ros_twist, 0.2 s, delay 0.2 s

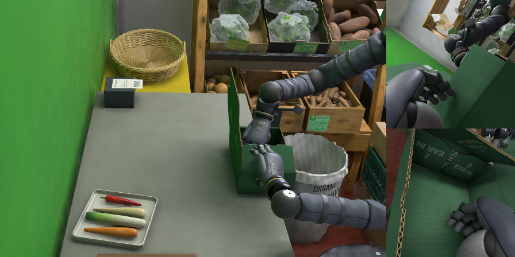R 541 -29 18, 0 -1 -100, 49 87 -1, 52, tips 15 13 125, 21 81 125, 4 80 125, -13 81 122, -27 83 109. L 570 124 97, 27 -75 -60, 21 65 -73, 62, tips 15 -9 125, 21 -85 125, 4 -86 125, -12 -86 122, -28 -88 109. Base. Camera 895 1300 954, -9 -85 -52, -100 7 5

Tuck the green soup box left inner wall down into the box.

right_twist: {linear: {x: 0.000, y: 0.000, z: 0.000}, angular: {x: 0.00, y: 0.00, z: 0.00}}
right_gripper: {position: 0.054}
right_thumb: {thumb_x: 0.000, thumb_y: 0.000, thumb_z: 0.000}
right_index: {index_x: 0.000, index_y: 0.000, index_z: 0.000}
right_middle: {middle_x: 0.000, middle_y: 0.000, middle_z: 0.000}
right_ring: {ring_x: 0.000, ring_y: 0.000, ring_z: 0.000}
right_little: {little_x: 0.000, little_y: 0.000, little_z: 0.000}
left_twist: {linear: {x: 0.002, y: -0.026, z: -0.012}, angular: {x: 0.40, y: -0.30, z: 0.08}}
left_gripper: {position: 0.062}
left_thumb: {thumb_x: 0.000, thumb_y: 0.000, thumb_z: 0.000}
left_index: {index_x: 0.000, index_y: 0.000, index_z: 0.000}
left_middle: {middle_x: 0.000, middle_y: 0.000, middle_z: 0.000}
left_ring: {ring_x: 0.000, ring_y: 0.000, ring_z: 0.000}
left_little: {little_x: 0.000, little_y: 0.000, little_z: 0.000}
cmd_vel: {linear: {x: 0.000, y: 0.000}, angular: {z: 0.00}}
